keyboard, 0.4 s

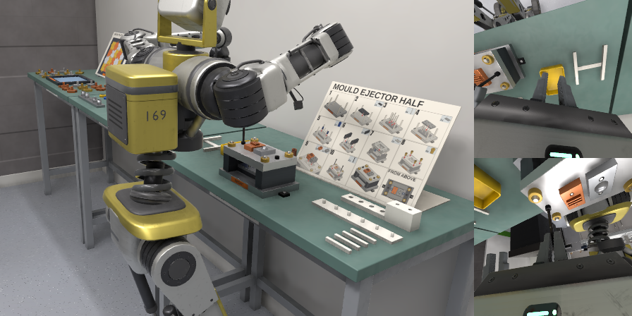R 42 317 1315, -66 72 -19, 28 1 -96, 6. L -47 311 1450, 0 100 0, -16 0 99, 21. Base. Camera 488, 1 32 95, 100 -4 0

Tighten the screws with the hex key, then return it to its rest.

R> r9 w1 x5
